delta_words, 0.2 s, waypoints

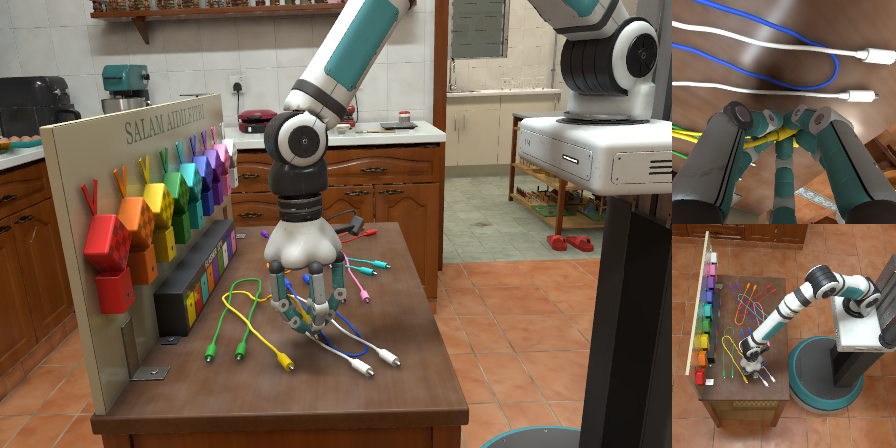R -50 334 657, 2 100 -5, -24 -4 -97, 15, tips 0 -15 145, 12 -5 146, 11 16 144, -7 10 146, -16 -5 145. Base. Camera 1184, -1 28 96, 100 4 0

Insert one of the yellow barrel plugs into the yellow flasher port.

R up 9 away 2 tipaway 0 close 15t500505498i491505494m497496497r505491494l507502496
